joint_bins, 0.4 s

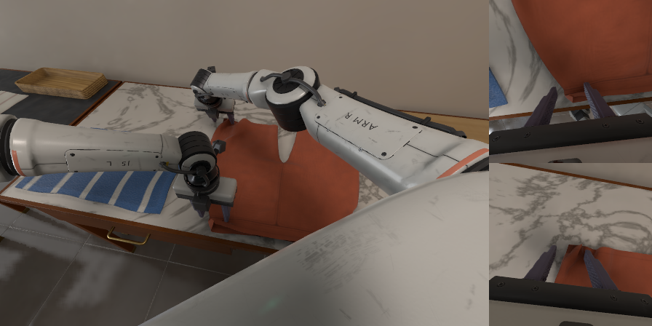R joints 83 1 -118 25 -96 58 70, 734 -216 186, 40 -29 -87, -58 -81 0, 64. L joints 96 0 -116 96 -86 64 58, 365 -45 182, 0 0 -100, -58 -81 0, 61. Torso joints 367. Base. Head -25 52. Camera 138 -32 684, 56 -26 -79, -42 -91 0

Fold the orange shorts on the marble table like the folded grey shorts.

127 130 127 131 126 125 132 127 126 127 127 127 127 127 128 122 128 128 128 128 128 128
